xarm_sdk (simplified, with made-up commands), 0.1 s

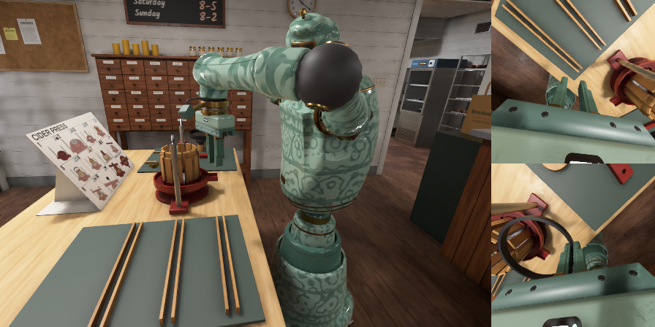R 412 -189 218, -1 0 -100, -59 -80 1, 4. L 417 242 228, 1 0 -100, 53 -85 0, 22. Base. Camera 417 832 442, -13 -93 -36, -99 13 2
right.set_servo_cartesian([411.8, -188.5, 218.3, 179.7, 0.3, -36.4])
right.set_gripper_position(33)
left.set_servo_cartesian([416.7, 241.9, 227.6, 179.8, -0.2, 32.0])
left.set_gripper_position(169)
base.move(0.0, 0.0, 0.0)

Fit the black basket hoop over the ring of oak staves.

right.set_servo_cartesian([425.3, -157.6, 236.8, 180.2, 0.4, -36.4])
right.set_gripper_position(0)
left.set_servo_cartesian([416.4, 241.8, 227.6, 179.8, -0.2, 32.0])
base.move(-0.1, 0.0, 0.0)
